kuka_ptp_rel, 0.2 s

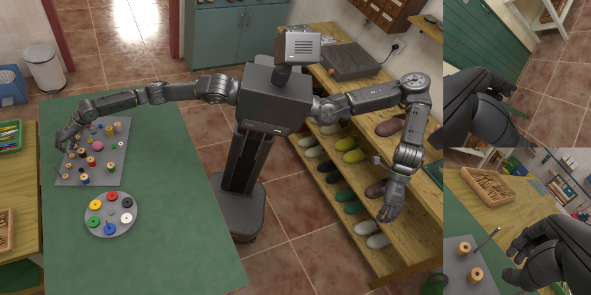R joints -26 58 49 65 58 -45 -3, 314 -790 127, 15 -14 -98, 70 -68 20, 13, tips 13 27 104, 20 53 105, 6 52 105, -8 34 55, -18 33 50. L joints 32 122 -31 126 101 -43 23, 393 410 333, 0 0 -100, -100 0 0, 81, tips 13 10 103, 18 -89 104, 3 -90 105, -11 -90 102, -24 -88 86. Torso joints 816. Base. Camera 920 -145 1156, -61 -1 -79, -18 98 12

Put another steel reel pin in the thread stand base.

R: PTP_REL {A1 1.11, A2 1.03, A3 0.66, A4 -5.67, A5 1.63, A6 1.33, A7 -3.21}
R: GRIP(12.8)
